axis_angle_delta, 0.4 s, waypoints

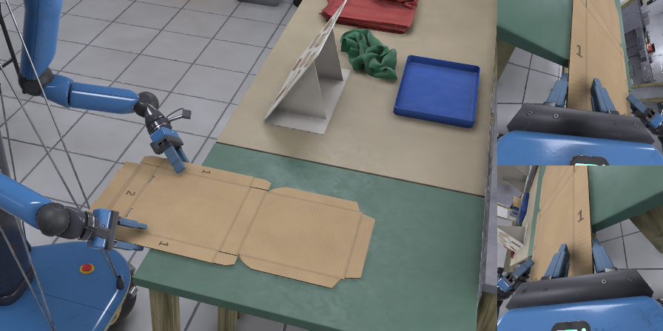R 443 -152 784, 70 52 -49, 11 -76 -64, 44. L 444 148 784, 70 -51 -49, -11 -76 64, 44. Base. Camera 1056 -1324 1999, -22 77 -60, 96 30 3

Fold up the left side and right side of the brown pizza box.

right position: -0.1 0.2 0.9; rotation: -0.97 -0.11 0.24 16.2; gripper: 4.1
left position: -0.2 -0.2 0.8; rotation: 0.96 -0.15 -0.25 16.4; gripper: 4.3
base: 0.0 0.0 0.0
